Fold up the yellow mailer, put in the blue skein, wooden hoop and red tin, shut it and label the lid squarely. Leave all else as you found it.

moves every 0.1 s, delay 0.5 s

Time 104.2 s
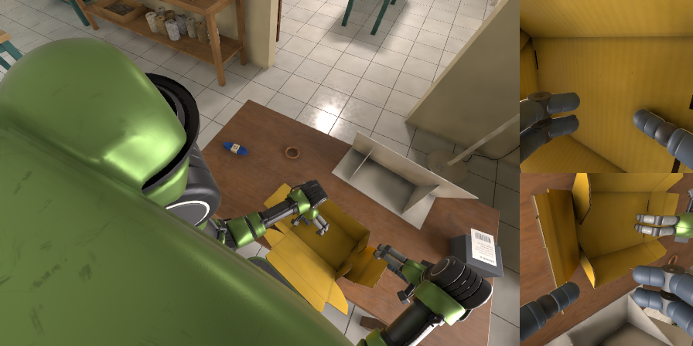C561 R596676281470583548433446552047t500467630i512531631m488531631e546652205 L558716313538582457445558561047t500533630i512469631m488468630e471652286

hold
hold
hold
hold
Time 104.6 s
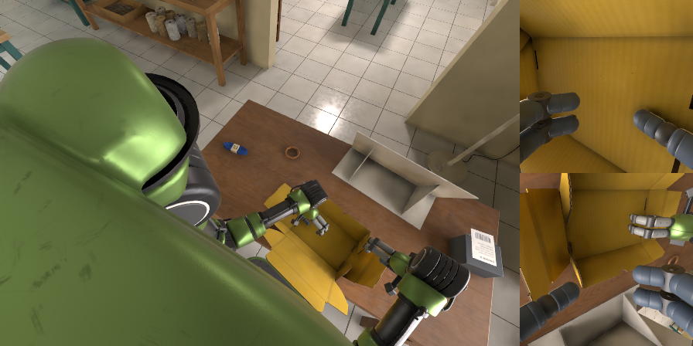C561 R592675283474584548432449552047t500467630i512531631m488531631e546652203 L558716313538582457445558561047t500533630i512469631m488468630e471652286

R501501501
hold
hold
Lt500517504
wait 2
L499504500
L499500500
L499493500
L498487500
L498485500
L498486500t500508501
Lt500498498
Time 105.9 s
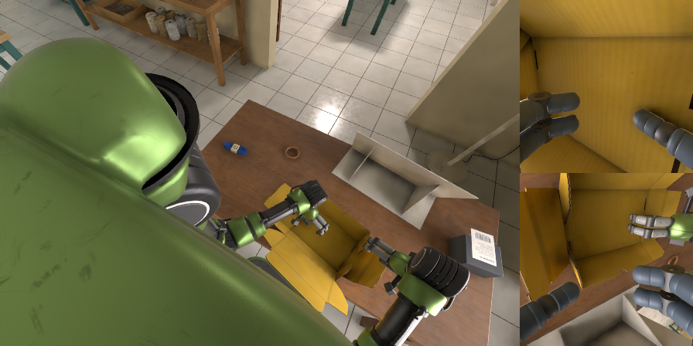C561 R592675284474584548432449552047t500467630i512531631m488531631e546652203 L558716313538582457445558561047t500533630i512469631m488468630e471652286

L499494499t500490496
Lt500489496
Lt500491497
hold
